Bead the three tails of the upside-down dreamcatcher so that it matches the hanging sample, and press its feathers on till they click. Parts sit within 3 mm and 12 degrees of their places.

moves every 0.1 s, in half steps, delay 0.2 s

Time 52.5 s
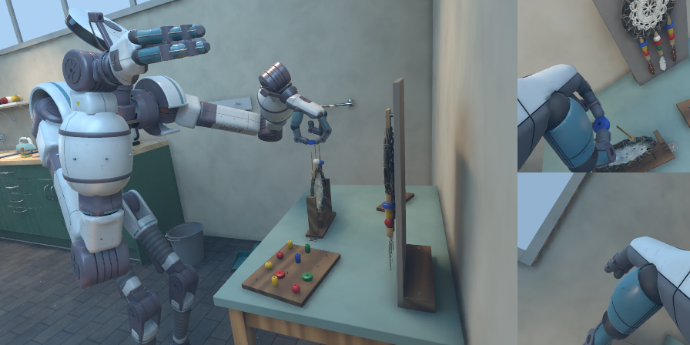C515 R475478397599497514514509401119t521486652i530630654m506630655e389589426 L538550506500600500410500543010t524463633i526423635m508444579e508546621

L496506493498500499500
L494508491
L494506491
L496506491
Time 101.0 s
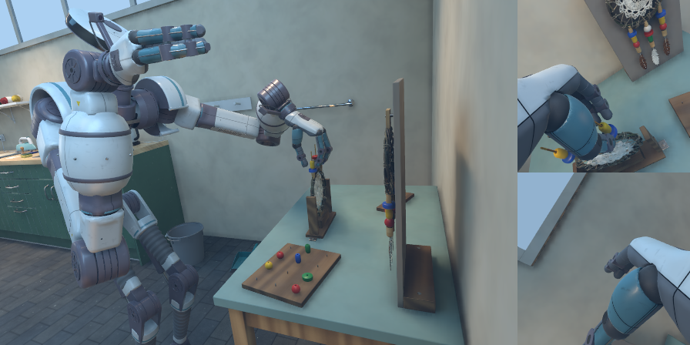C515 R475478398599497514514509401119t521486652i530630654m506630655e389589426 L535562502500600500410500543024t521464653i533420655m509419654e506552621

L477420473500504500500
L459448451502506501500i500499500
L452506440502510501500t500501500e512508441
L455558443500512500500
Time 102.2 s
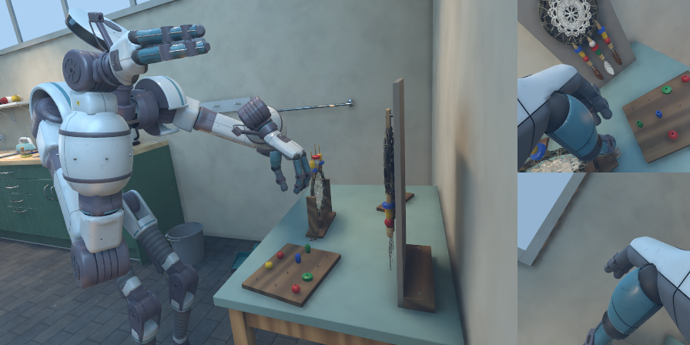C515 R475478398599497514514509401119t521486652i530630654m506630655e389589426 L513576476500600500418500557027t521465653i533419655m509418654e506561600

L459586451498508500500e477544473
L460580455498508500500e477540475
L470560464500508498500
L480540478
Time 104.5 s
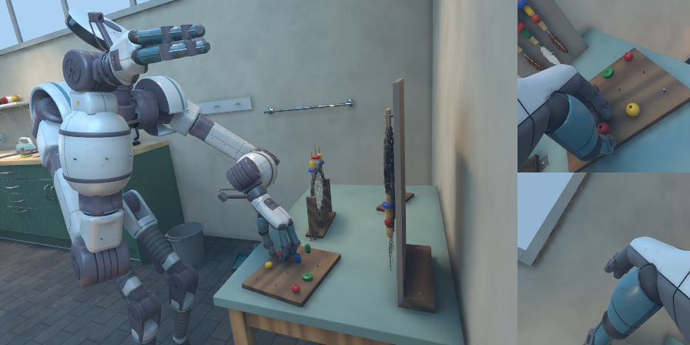C515 R475478398599497514514509401119t521486652i530630654m506630655e389589426 L498617458500600500424500565027t521465653i533419655m509418654e494581590

Lt500497500i500502500m500501500
L500504500t500494500i500505500m500505500
hold
Lt500494500i500505500m500505500
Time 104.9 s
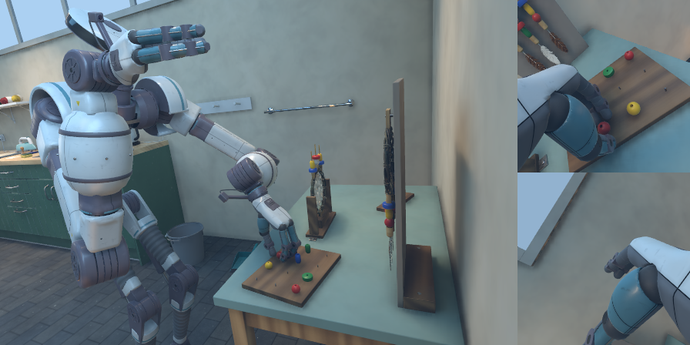C515 R475478398599497514514509401119t521486652i530630654m506630655e389589426 L499617459500600500424500565026t522465653i533419655m509419654e494581590

Lt500493499i500505500m500505500
L502504500t500493499i500505500m500505500
L502504500t500493499i500506500m500499500
Lt500498499i500501499m500501499
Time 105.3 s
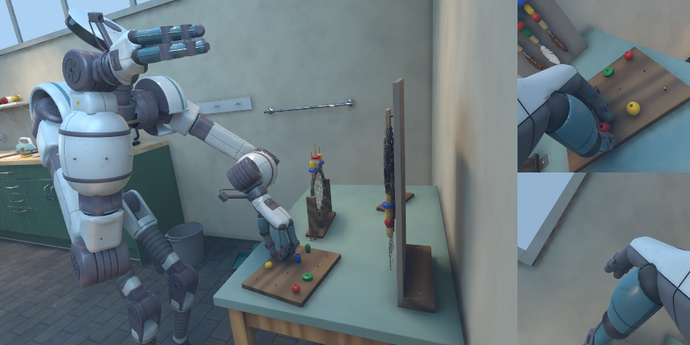C515 R475478398599497514514509401119t521486652i530630654m506630655e389589426 L499617459499600500424500565016t522461654i534425655m509424655e494581590

Lt500493498i500502499m500503499
Lt501490497i499504498m500507498
Lt501487496i499505498
hold
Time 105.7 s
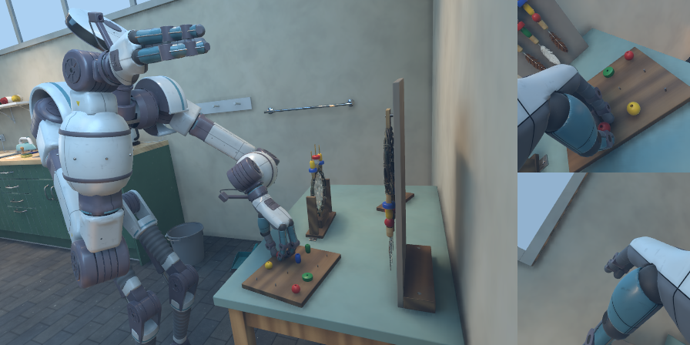C515 R475478398599497514514509401119t521486652i530630654m506630655e389589426 L499617459499600500424500565013t522459653i534428655m509425654e494581590

L500502500m499506498
Li499505499
hold
L500498500
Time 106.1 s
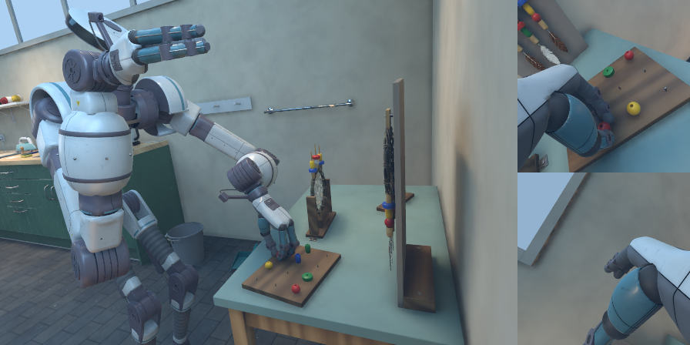C515 R475478398599497514514509401119t521486652i530630654m506630655e389589426 L499617459500600500424500565010t522458653i534428654m509426655e494581590

L500486500
L502470500
L503452503
L504442509
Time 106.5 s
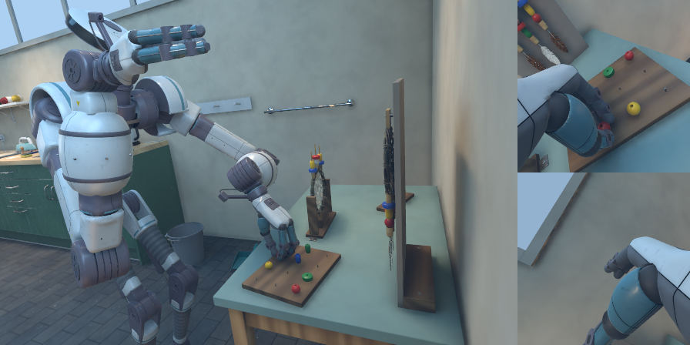C515 R475478398599497514514509401119t521486652i530630654m506630655e389589426 L499616459500600500424500565010t522457653i534428655m509426655e494581590

L508436525500498500500e521472509
L516432537500496500500e522468521
L523422550502494500500e522464531
L525416558502494500500e521460536
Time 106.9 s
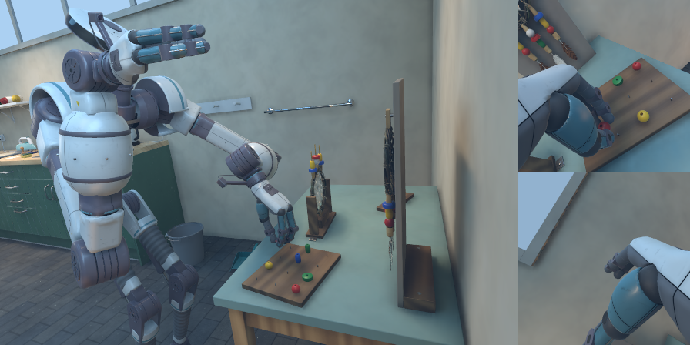C515 R475478398599497514514509401119t521486652i530630654m506630655e389589426 L500605461500600499424500564010t522457653i534428655m509426655e497577591

L526414562500494500500e522458540
L526414562500494502500e522456540
L526414562502492501500e522456538
L525412560502492500500t499490497m500507497e519454536
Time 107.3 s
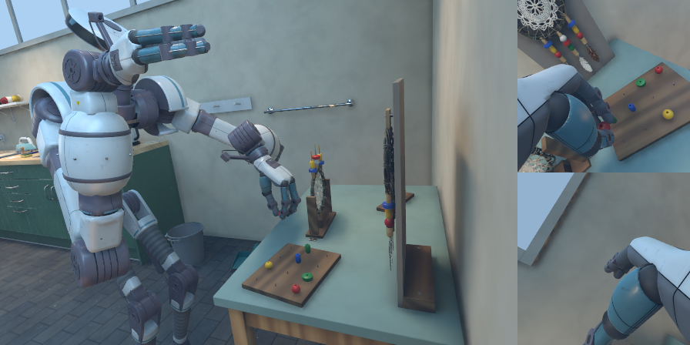C515 R475478398599497514514509401119t521486652i530630654m506630655e389589426 L505588472501600499421501561010t522457653i534428655m509426655e502569599

L525414560500494500500e518454537
L526414562500494502500e516452539
L526416563502492501500e516452537
L530416562502492500500e514450538
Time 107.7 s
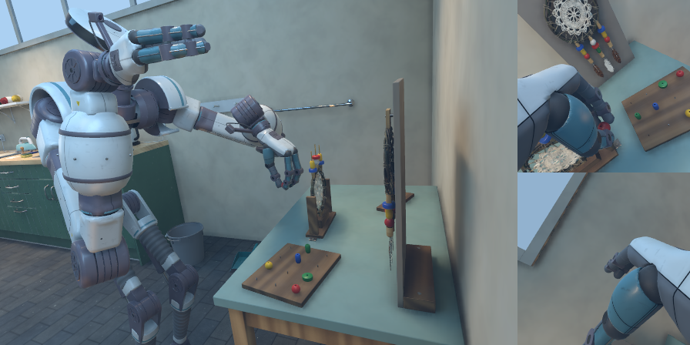C515 R475478398599497514514509401119t521486652i530630654m506630655e389589426 L510570485501600499418501557010t522457653i534428655m509426655e506560607

L537422565502492500500
L544428567500490502500
L553442571500490502500
L564456573500492500500
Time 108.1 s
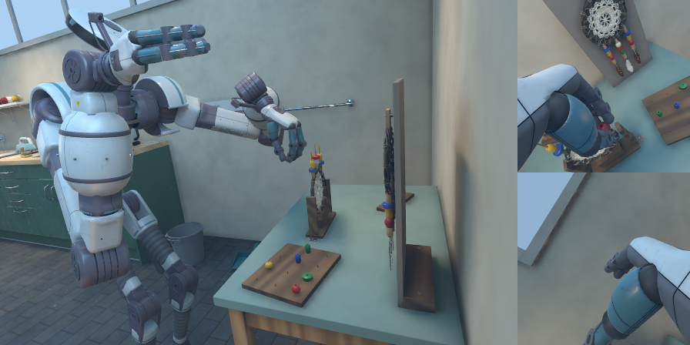C515 R475478398599497514514509401119t521486652i530630654m506630655e389589426 L516553499500600500415501553010t522457653i534428655m509426655e508550616

L572476573500494500500
L580492571502494500500
L581508566502494500500e474474570
L576518557500492500500e474478562
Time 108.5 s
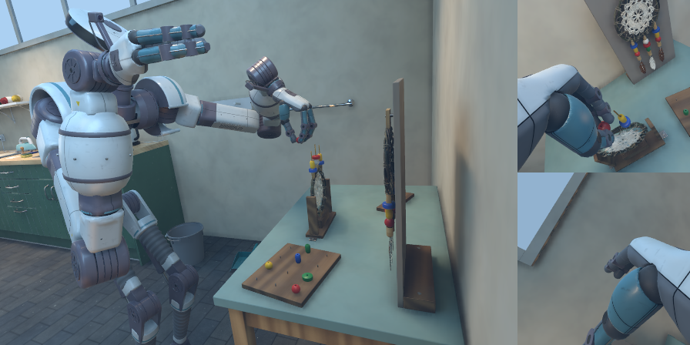C515 R475478398599497514514509401119t521486652i530630654m506630655e389589426 L529543514500600499412500547010t522457653i534428655m509426655e506542629

L560520543
L540518527
L519508512500498498500
hold
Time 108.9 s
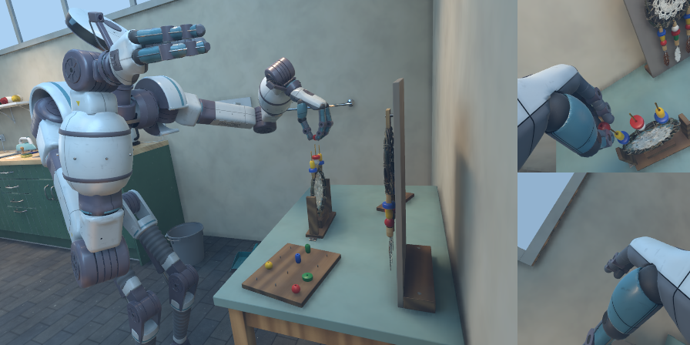C515 R475478398599497514514509401119t521486652i530630654m506630655e389589426 L544546526499600500410499544010t522457653i534428655m509426655e501538641

hold
hold
hold
L497502497
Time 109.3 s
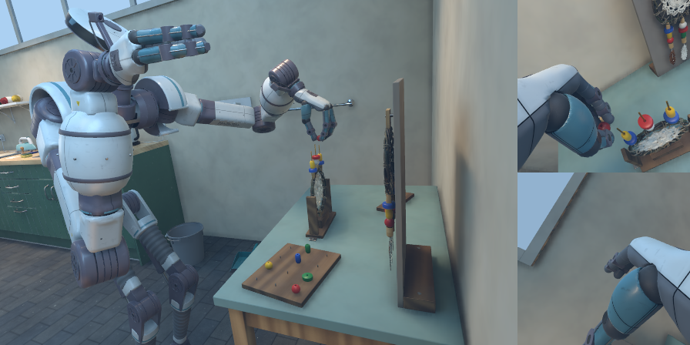C515 R475478398599497514514509401119t521486652i530630654m506630655e389589426 L547547527500600500410500543010t522457653i534428655m509426655e501538643

L496504491
L493504489
L493502489
L494502491
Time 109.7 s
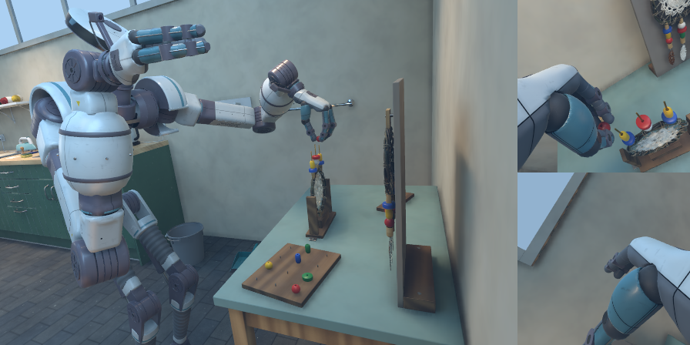C515 R475478398599497514514509401119t521486652i530630654m506630655e389589426 L546548526500600500410500543010t522457653i534428655m509426655e501538642

L494504491
L494504491
L499504494
L501506498
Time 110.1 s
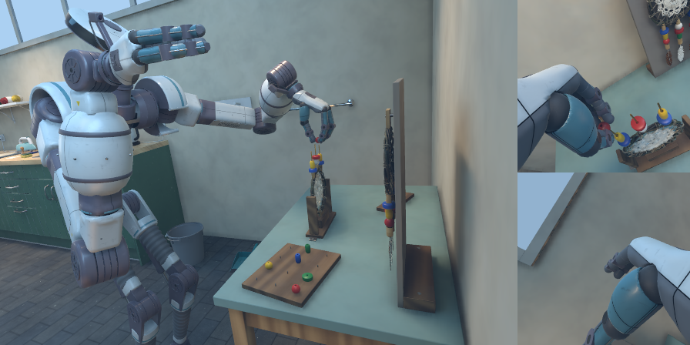C515 R475478398599497514514509401119t521486652i530630654m506630655e389589426 L545548524500600500410500543010t522457653i534428655m509426655e501539641

L504508499
L504508501
L504506501
L502508501
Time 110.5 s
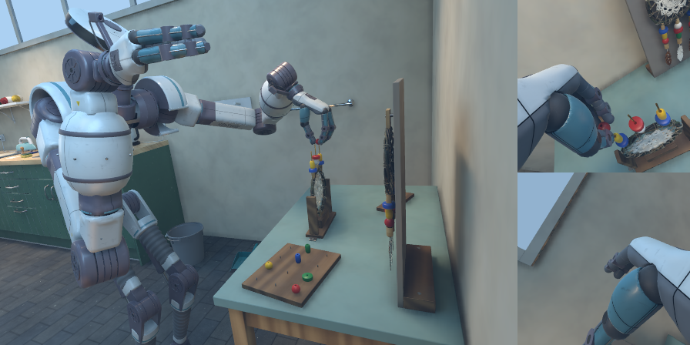C515 R475478398599497514514509401119t521486652i530630654m506630655e389589426 L545550523500600500410500543010t522457653i534428655m509426655e502540640

L500510500
L500510500
L500510500
L500512500
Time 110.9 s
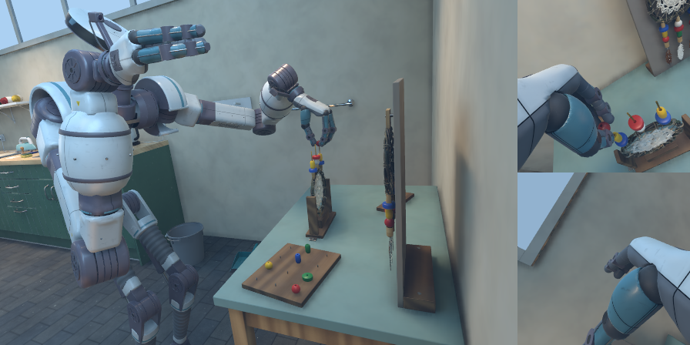C515 R475478398599497514514509401119t521486652i530630654m506630655e389589426 L546551524500600500410500543010t522457653i534428655m509426655e501541640

L500514500
L500512500
L500512500
L500512500
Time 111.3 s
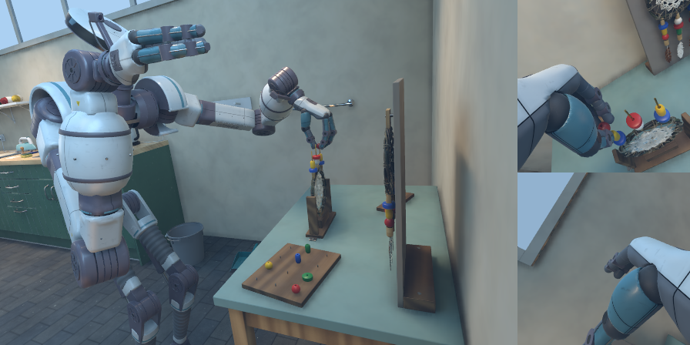C515 R475478398599497514514509401119t521486652i530630654m506630655e389589426 L546554524500600500410500543010t522457653i534428655m509426655e501541641

L500512500
L500512500
L498512500
L498510500
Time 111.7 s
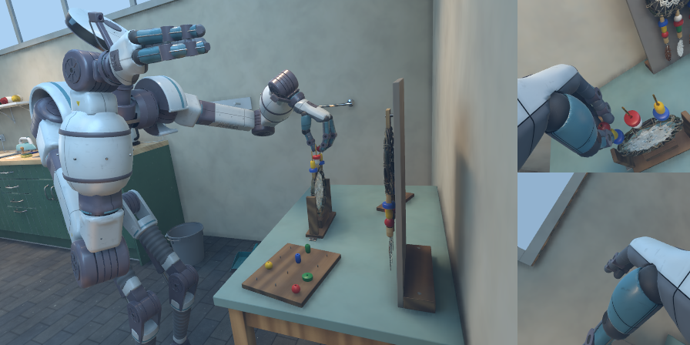C515 R475478398599497514514509401119t521486652i530630654m506630655e389589426 L546556524500600500410500543010t522457653i534428655m509426655e500542642

L500506500t499491498i499506498m500508496
hold
hold
hold
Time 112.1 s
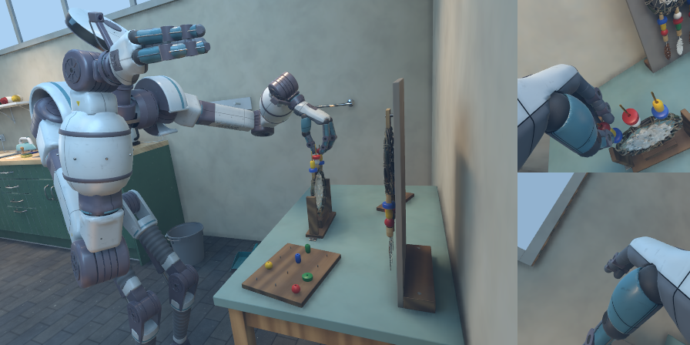C515 R475478398599497514514509401119t521486652i530630654m506630655e389589426 L545558524500600500410500543010t522458653i534429654m509427654e499542642

Lt499488497i499504499m500506498
Lt499491498i499503499m500504498
Lt500497499i500501499m500502499
L500502500t500501500i500500499m500500499
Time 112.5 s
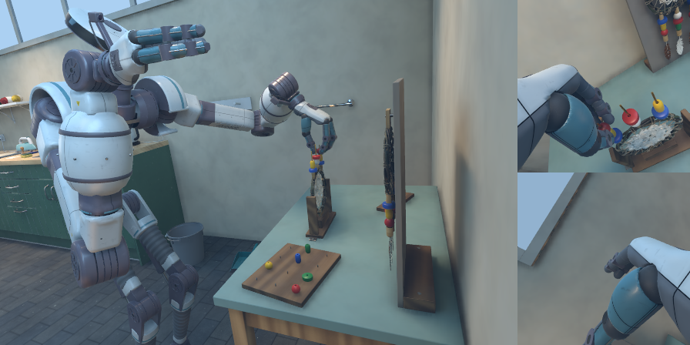C515 R475478398599497514514509401119t521486652i530630654m506630655e389589426 L546558524500600500410500543010t521459654i534430654m509427654e499542642

Li500499500
Lt500501500m500499500
Li500499500m500499500
Lt500503500i500497500m500497500
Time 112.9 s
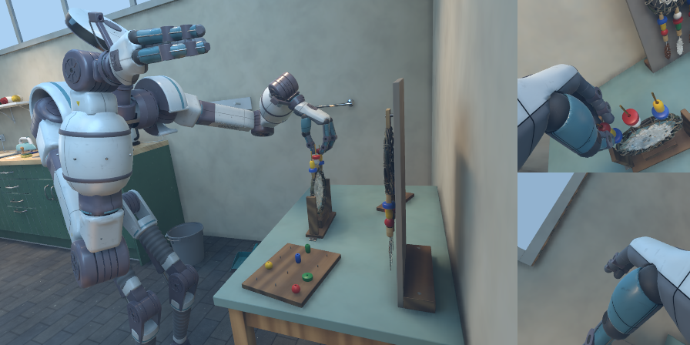C515 R475478398599497514514509401119t521486652i530630654m506630655e389589426 L545558524500600500410500543013t521461654i534428654m509426654e499543642

Lt500506499i500490500m500492500
Lt500508499i500488500m500490500
Lt500505500i500492501m500494501
Lt500502500i500497500
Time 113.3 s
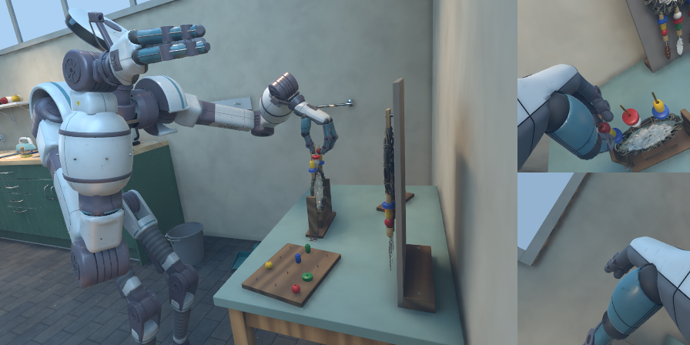C515 R475478398599497514514509401119t521486652i530630654m506630655e389589426 L545558524500600500410500543023t521465653i534422654m509420654e499543642

Lt500499500
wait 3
L500482500
L501464496t500499500i500501500m500502500
L500440477t500496500i500504500m500505500
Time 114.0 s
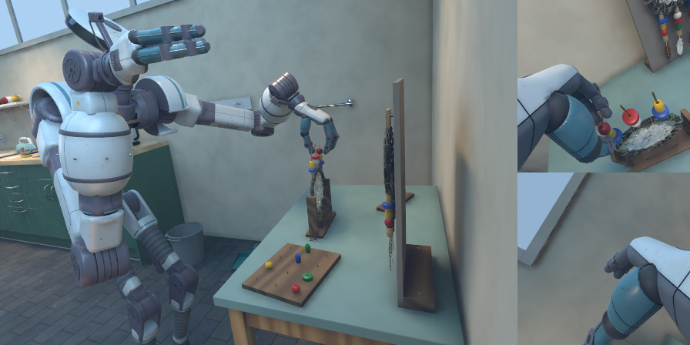C515 R475478398599497514514509401119t521486652i530630654m506630655e389589426 L546558524500600500410500543030t521467653i534417654m509416655e499543642

L498430453500502500500t500496500
L497436424t501500500i499499500m500501500e548496403
L498454403502502500500t500496499i499501500m499502499
L496470394502502500500t500500501m500501500
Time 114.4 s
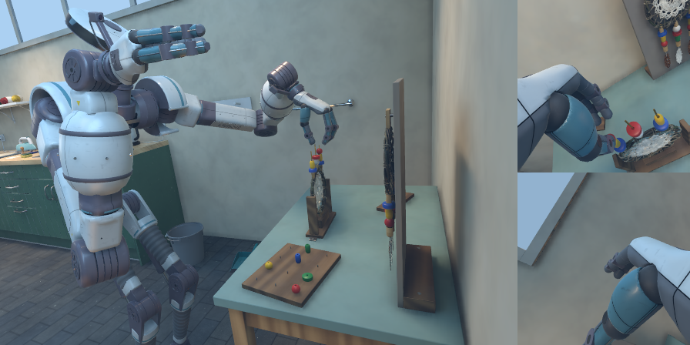C515 R475477398599497514514509401119t521486652i530630654m506630655e389589426 L546547519500600499410500543024t521464653i534420654m509420655e504542634

L491486391500504500500t500499500i500501500
L481518402t500495499i500502499m500503499
L472550414500504498500t500499500i500501500m499500500
L467576434500504498500m500499500
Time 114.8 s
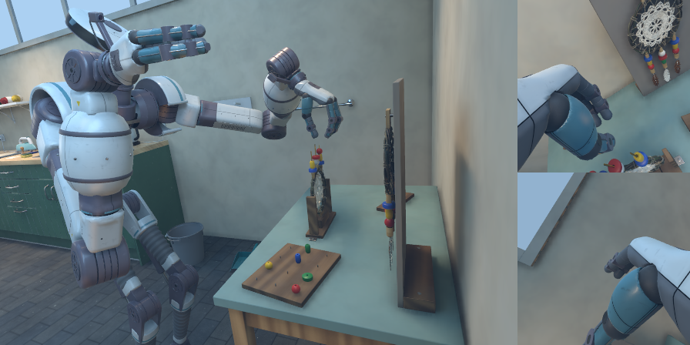C515 R475478397599497514514509401119t521486652i530630654m506630655e390589426 L545540498500600500411500545022t521463653i533420654m509421654e513542610

L465590451e485542483
L463600460498502500500t500501500e482544494
L464600464498504500500
L464600462
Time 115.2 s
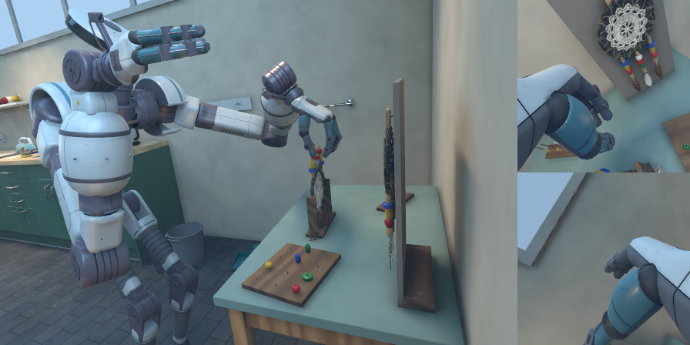C515 R475478398599497514514509401119t521486652i530630654m506630655e389589426 L538554483500600500412500547020t521462653i533421654m509421654e512550600

L464598462500502500500
L464600462500502500500
L464600462e478546485
L464598464500502498500e478542485
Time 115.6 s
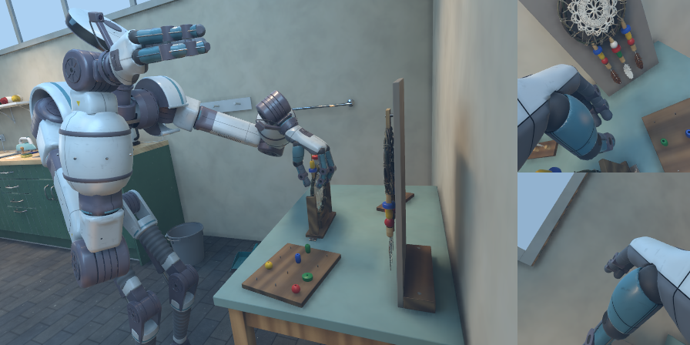C515 R475478398599497514514509401119t521486652i530630654m506630655e389589426 L530575475500600500413500549021t521462653i533421654m509421654e507560597

L466590465500504498500e478540485
L474568471
L483548484
L492522492
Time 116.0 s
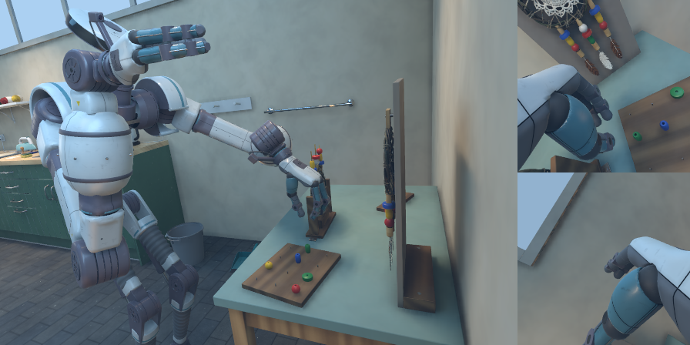C515 R475478398599497514514509401119t521486652i530630654m506630655e390589426 L523595467500600500414500550021t521462653i533421654m509421654e502570593

hold
hold
hold
L500500500
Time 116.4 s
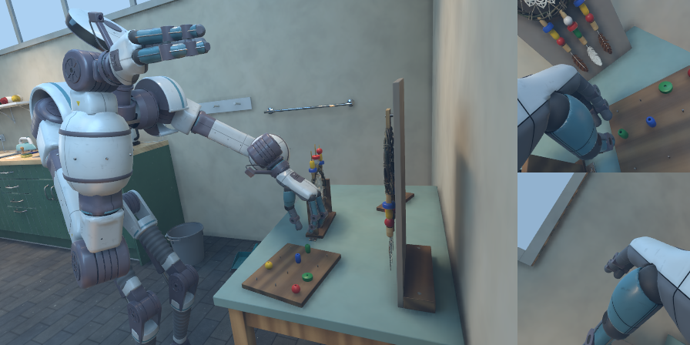C515 R475478398599497514514509401119t521486652i530630654m506630655e390589426 L521601465501600500414500551021t521462653i533421654m509421654e500573592

L499508496
L498520492
L497534488
L499544486
L499546488
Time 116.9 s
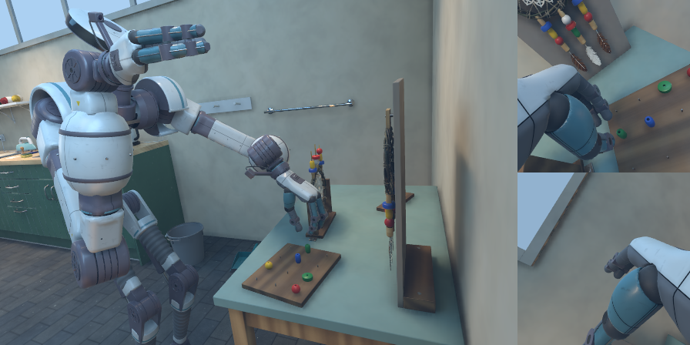C515 R475478398599497514514509401119t521486652i530630654m506630655e390589426 L520604464500600500414500551021t521462653i533421654m509421654e499574591

L498542492e492510500
L500536498
L500530500
L500522500
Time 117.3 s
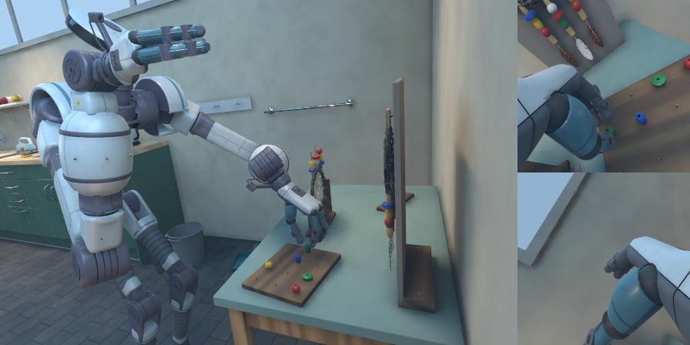C515 R475478398599497514514509401119t521486652i530630654m506630655e390589426 L520612462500600500414500551021t521462653i533421654m509421654e498577590

L500510500
hold
L500500500500500502500
hold
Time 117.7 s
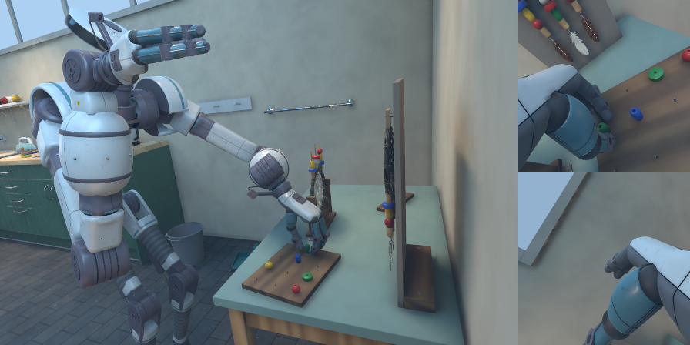C515 R475478398599497514514509401119t521486652i530630654m506630655e389589426 L520617462500600500414500551021t521462653i533421654m509421654e497578591

L500500500
hold
L499500502
Lt500497500i500502500m500503500
Lt500496500i500504500m500505500
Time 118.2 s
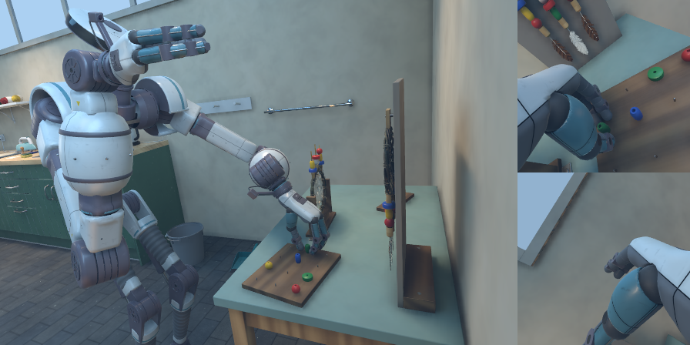C515 R475478398599497514514509401119t521486652i530630654m506630655e389589426 L520617462500600500414500551021t521462653i533421654m509421654e497578591

Lt500496500
Lt500496500i500504500m500505500
Lt500496500i500504500m500505500
Lt500496500i500504500m500505500
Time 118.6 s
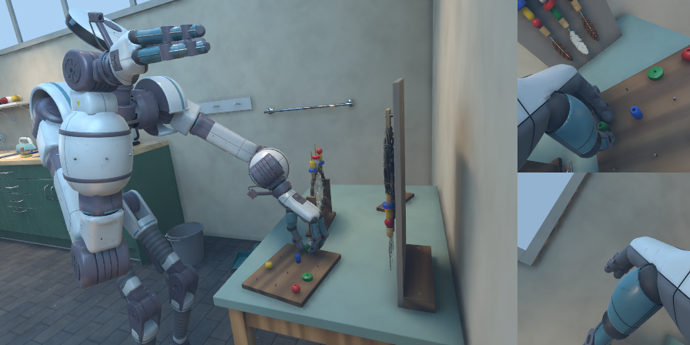C515 R475478398599497514514509401119t521486652i530630654m506630655e389589426 L520617462500600500414500551014t521459653i533424654m509425654e497578591

Lt500501500i500504500m500502500
Li500502500m500499500
Lt500495499m500502499
Lt501490498i500502499m499505498
